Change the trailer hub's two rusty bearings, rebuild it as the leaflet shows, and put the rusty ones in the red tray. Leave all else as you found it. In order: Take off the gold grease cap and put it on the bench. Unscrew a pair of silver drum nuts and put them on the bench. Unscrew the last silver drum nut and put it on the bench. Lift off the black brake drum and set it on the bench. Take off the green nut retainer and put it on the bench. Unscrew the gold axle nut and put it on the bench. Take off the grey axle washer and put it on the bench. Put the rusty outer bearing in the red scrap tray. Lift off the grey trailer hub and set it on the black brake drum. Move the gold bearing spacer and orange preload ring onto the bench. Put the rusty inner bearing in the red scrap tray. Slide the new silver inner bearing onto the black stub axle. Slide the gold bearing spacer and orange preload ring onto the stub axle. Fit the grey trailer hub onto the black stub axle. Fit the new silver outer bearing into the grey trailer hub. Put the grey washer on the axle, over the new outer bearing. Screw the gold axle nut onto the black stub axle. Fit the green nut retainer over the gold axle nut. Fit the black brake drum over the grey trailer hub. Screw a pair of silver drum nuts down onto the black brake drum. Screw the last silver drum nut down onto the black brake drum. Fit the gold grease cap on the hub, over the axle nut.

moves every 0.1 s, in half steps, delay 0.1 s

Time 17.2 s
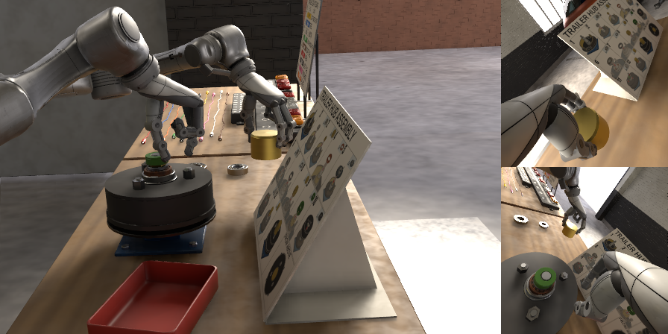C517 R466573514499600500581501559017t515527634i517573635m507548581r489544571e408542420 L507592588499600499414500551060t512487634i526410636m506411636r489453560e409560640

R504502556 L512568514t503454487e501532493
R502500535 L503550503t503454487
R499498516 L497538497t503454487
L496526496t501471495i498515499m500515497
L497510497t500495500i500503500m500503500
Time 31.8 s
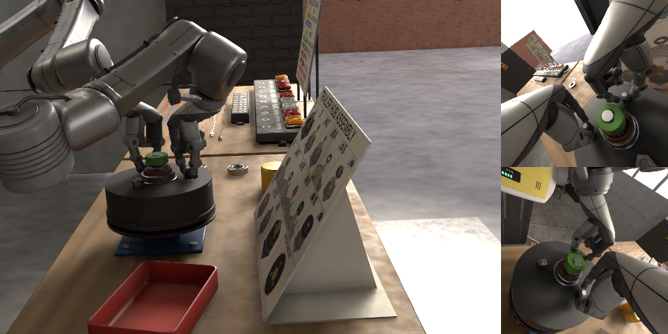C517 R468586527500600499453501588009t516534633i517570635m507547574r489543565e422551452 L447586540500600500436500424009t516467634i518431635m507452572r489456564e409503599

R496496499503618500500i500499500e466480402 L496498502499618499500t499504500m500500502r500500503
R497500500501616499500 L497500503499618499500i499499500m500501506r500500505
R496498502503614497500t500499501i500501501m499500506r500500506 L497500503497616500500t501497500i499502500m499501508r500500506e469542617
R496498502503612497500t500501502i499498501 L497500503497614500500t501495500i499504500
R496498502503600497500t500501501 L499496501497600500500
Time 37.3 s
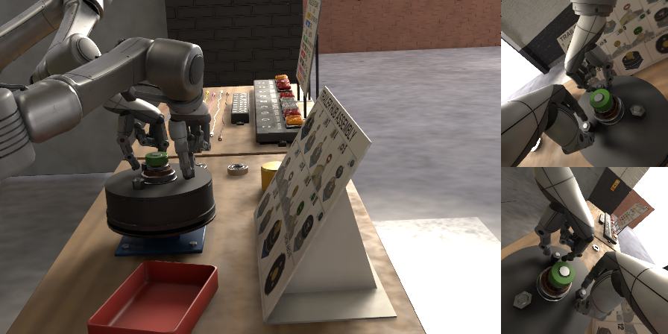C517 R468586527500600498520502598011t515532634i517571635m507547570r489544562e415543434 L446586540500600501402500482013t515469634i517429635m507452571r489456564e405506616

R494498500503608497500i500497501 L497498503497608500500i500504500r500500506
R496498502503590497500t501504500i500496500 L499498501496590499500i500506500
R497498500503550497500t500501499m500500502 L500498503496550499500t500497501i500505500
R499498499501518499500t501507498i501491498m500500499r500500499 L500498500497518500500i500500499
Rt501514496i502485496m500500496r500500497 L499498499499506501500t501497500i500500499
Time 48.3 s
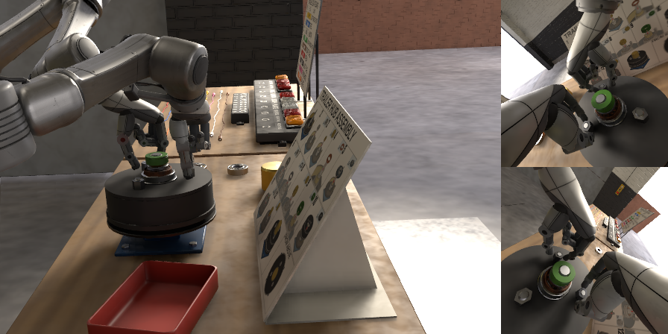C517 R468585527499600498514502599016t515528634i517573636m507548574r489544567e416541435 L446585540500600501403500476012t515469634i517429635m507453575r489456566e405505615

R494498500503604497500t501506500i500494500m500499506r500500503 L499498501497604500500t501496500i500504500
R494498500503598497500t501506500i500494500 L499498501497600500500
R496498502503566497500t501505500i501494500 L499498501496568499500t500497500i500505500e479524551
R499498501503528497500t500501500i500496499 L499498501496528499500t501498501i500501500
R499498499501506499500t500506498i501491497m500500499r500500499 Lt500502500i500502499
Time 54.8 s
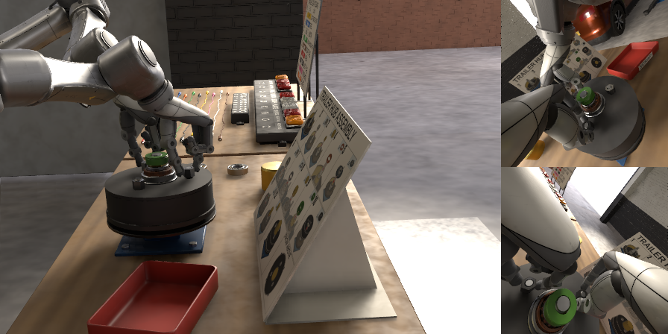C517 R468585528500600500579500562008t516533634i517568636m507547580r489543571e410526431 L446585541500600500414500550007t516466634i516431636m507453580r489457571e399514637

R499498499500478500500t501513496i503483495m500500496r500500497 L496496499499478501500t502481494i503518494
R499498499500440500500t501514496i503483494r500500497 L496496499500440500500t502482494m500500497r500500497e520482456
R497498497500412500500t501516495i503483494m500500497r500500497 L497496497500412500500t501483494m500500497r500500497
R497498497500400500500t502517494i503482493m500500497r500500497e524560512 L497496497501400499500t501484494m500500497r500500497
R499498499500396500500t501517495m500500497r500500497 L499498499501396499500t501483494m500500497r500500497
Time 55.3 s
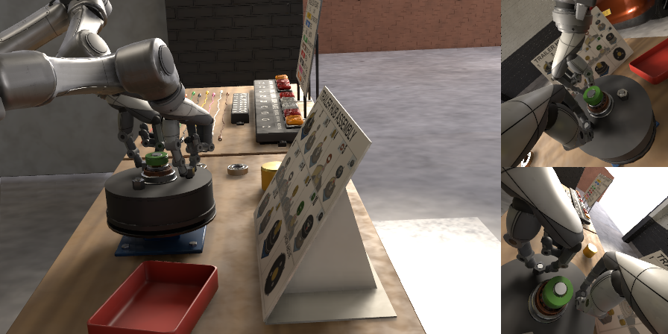C517 R468585528500600499546501589005t516535634i517566635m507547576r489544568e410528430 L446585541499600499400500509004t516463634i517433635m507453576r489457566e402511631

R499498499501390501500t501517495m500500497r500500497 L500496497503390500500t501483494m500500497r500499497e528462380
R499498499501386501500t501517495m500500497r500501497 L499496499503384500500t501483494m500500497r500499497
R499498499501382501500t501517495m500500497r500501497 L499496499503382500500t501482494m500500497r500499497e519476378
R499498501499386501500t501513496i502485495 L499496499503386500500t501485495i502512496
R497498503499420501500t500505499i500494499m500500501r500499500 L497496500503422500500t501494499i501505499m500500501r500500501
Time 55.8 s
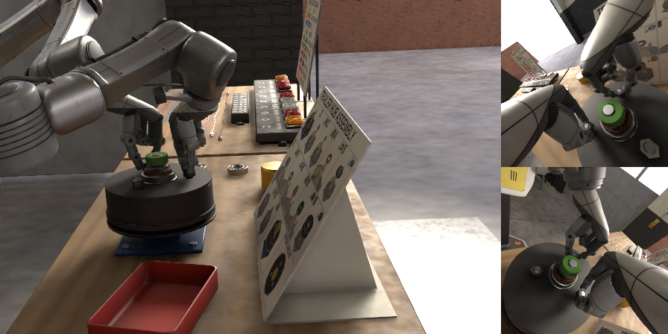C517 R468585527501600501451499587005t516536634i518566635m507547571r489544563e419544445 L446585540500600498437499422005t516464634i517434635m507452571r489455562e408504604

R497498503499464501500t500499500i500499500r500499502 L499496501503464500500t500501500i500499500
R497498500497492500500i500501500
Rt500499500 Li500499500
Rt500499500i500501500 Lt500500499i500499500
Rt500497500i500502500 Lt500502500i500497500
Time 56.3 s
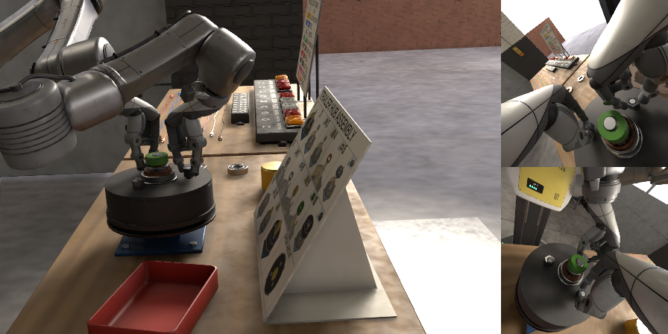C517 R468585527500600500431500572008t516533634i518568636m507547573r489543564e422545457 L446585540500600500459500409008t516466634i517432635m507453572r489456563e409503595

Rt499495499i500504499 Lt500503500
Rt500496499
Rt499498500i499503500m500500502r500500503 Lt500502500m500500501r500501502
R497498500500520500500m500500506r500500505 L497498500500520500500t499502500i499499500m500501503r500501505
R497498500500564500500r500500505e487492430 L497498500500564500500i499499500m500502504r500501506
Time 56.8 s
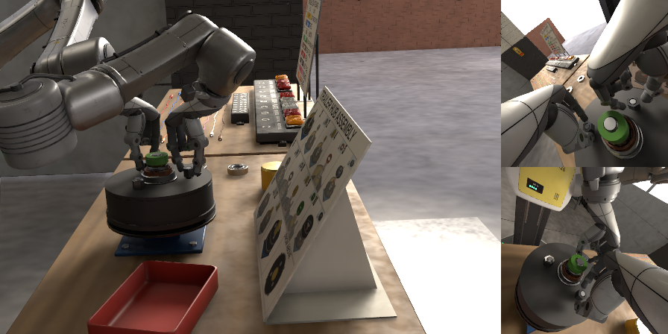C517 R468585528500600500431500573015t515529634i517572635m507547574r489543566e422545458 L446585540500600500458500409012t515469634i517429635m507453573r489456564e409503595

R497498500500600500500m500500505r500500504 L497498500500600500500i499499500m500501504r500500505
R496496499501616499500 L497498500499616499500t500501500r500500503e486520605
R494496500501616499500 L496498502499616499500m500500502r500500502
R496496502504608498500e459432433 L496498502499608499500m500500502
R497498503504602498500t500501500i499498500 L497500503497602500500t500499500i500501500m500499503
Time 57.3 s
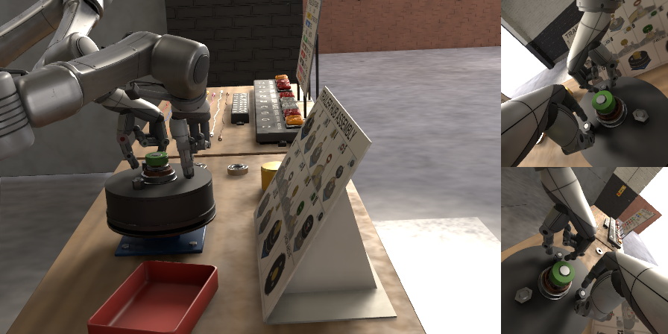C517 R468585527499600498513502599015t515529634i517573636m507547580r489543571e415538436 L446585540500600501403500475014t515471634i516428635m507454578r489457571e406506615

R497498500503598497500t501504500i500495500e470426485 L499500501497600500500t501496500i500504500
R494500500501598499500i500494500e486464498 L499498501497598500500
R496498502503574497500t501504500i501494500 L499496501497576500500i500504500
R497500503503538497500t501503501i500499500e506512503 L499498501497538500500t500497500i500500499
R499498499501512499500t500501500 L499498499497512500500i500500499
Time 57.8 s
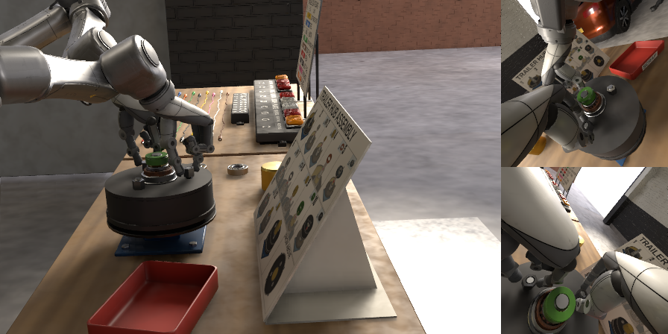C517 R468585528500600500577500563009t516532634i517567636m507547580r489543571e409525431 L446585540500600501413499549009t516467634i516430636m507453580r489457571e400514636

Rt501506498i501492498 Lt500497501
R497498500499478499500t501513496i502484495m500500497r500500497 L497496500500478500500t500501500e507494484
R497496500499440499500t501517494i503479493 L497496500500440500500t500494498i501507499m500500498r500500499
R499494499500412500500t501517494i503481493m500500496r500500497e511538497 L499496499500410500500t501487495i502514496m500500496r500500497e528472430
R498494496501400501500t501518494m500500497r500500497 L498496496500400500500t501484494i503518495
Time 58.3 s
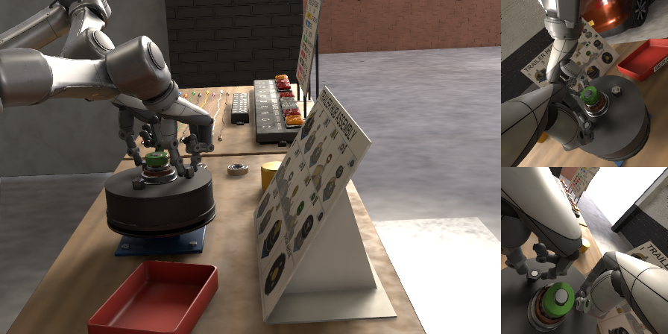C517 R468585528500600499560501580005t516534634i517565635m507547577r489543568e409526430 L446585541499600500404499526006t516464634i517430635m507453579r489457571e400513634

R497494497501396501500t501517495m500500497r500500497 L498496496501396499500t501485495i502515496m500500497r500500497
R499494499501390501500t501517495m500500497r500500497 L498496496501390499500t501483495m500500497r500500497e529464382
R499496499501384501500t501517495m500500497r500501497 L498496496503386500500t502483495m500500497r500500497
R499496501501382501500t501516495m500500497r500501497 L498496496503382500500t502482494i502512496m500500497r500500497
R499496501499386501500t501513496i503485495 L500496497503386500500t501485496i501510497e518488388
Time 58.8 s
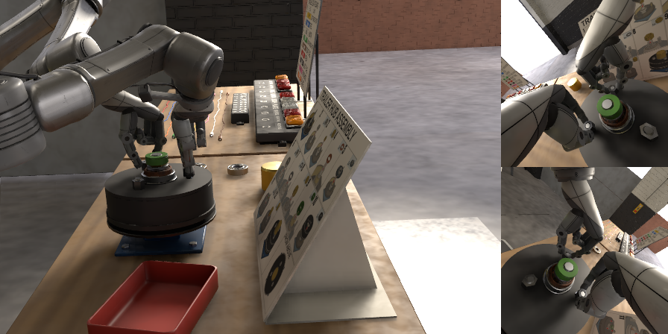C517 R468585527501600500470500595005t516535634i517565635m507547572r489544564e417541440 L446585541499600498423498437005t516465634i517434635m507453574r489457566e407505610

R497496503499422501500t500505499i501494499m500500501r500499500 L500496497504422498500t501494499i501504499m499500500r500500501
R497496503499464501500t500499500i499500500r500499502 L499496499503464500500t500501500i500499500m500500502
Ri499501500 L499498499
R496496502497502500500t500499500 L499498499500502500500e496494490
R497498500497540500500i500501500e492494459 L500498500501540499500t500501500i500500499e492492520
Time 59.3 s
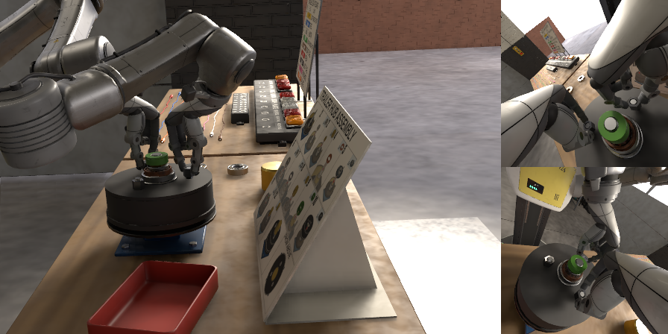C517 R468585528500600501431499572008t516533634i517567636m507547573r489543564e422545458 L446585540500600499459499409008t516467634i517432635m507453575r489457566e409503595

R499498499499586499500t500498500i500503500 L499498501501586499500t500502500i500498500
R497498497500612500500t500496499i500506499m500500502r500500502 L497498500500612500500t500503500i500497500
R496498499501618499500t499496500i499505499r500500504e460462394 L494500500500618500500t500502499e486526614
R496500502503612500500m499500502r500500505 L496500502499612499500t500502500m500500501r500500501
R496498502504604498500i500501500m499500502r500500504e459424447 L494500503497606500500m500500502r500500503
